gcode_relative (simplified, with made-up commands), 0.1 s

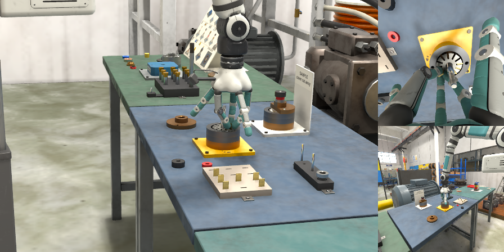R 536 -52 77, 0 0 -100, 96 26 0, 4, tips 0 -8 147, 107 -34 135, 6 8 148, -7 9 148, -102 -33 138. Base. Camera -222 -1446 542, 40 87 -29, 91 -41 2

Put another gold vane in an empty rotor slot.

G91 G1 X0.0 Y-0.2 Z0.6 A0.0 B0.0 C0.0 S4.8
M100 (thumb) 0.0 -1.0 0.0
M100 (middle) 0.0 1.1 0.1
M100 (ring) -0.2 1.2 0.2
